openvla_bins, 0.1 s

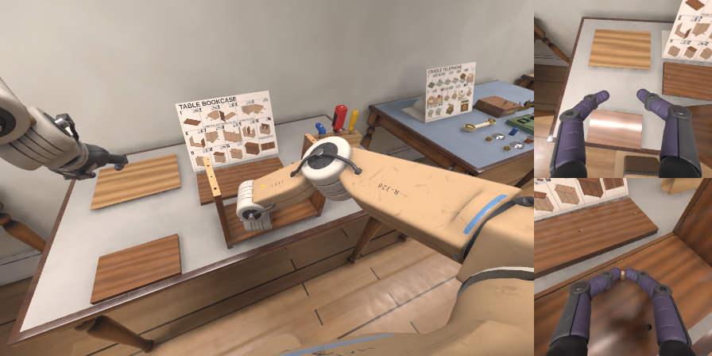R -4 75 771, 8 -11 99, 99 13 -7, 3, tips 0 -10 146, 0 9 146. L -395 -18 510, -31 15 94, 88 -33 35, 40, tips 0 29 146, 0 -28 146. Base. Head -24 44. Camera 659, 0 -72 -70

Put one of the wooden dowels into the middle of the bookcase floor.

128 129 128 128 128 128 0 128 128 128 128 128 128 128 128 128 128 128 128 82 128 128 128 128 128 128 128 128 128 128 128
